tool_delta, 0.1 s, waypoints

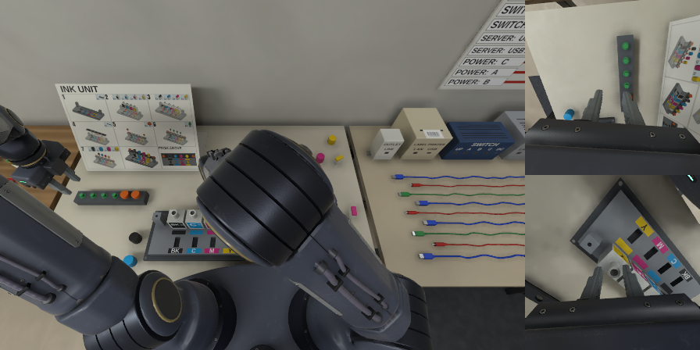R -91 641 287, -1 100 0, -65 -1 -76, 32. L -525 570 335, 0 100 0, 17 0 99, 32. Base. Head 0 57. Camera 1544, 0 84 54, 100 0 0

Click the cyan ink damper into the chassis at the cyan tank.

R512438499500500477500 L500498500 B500500501 E500497
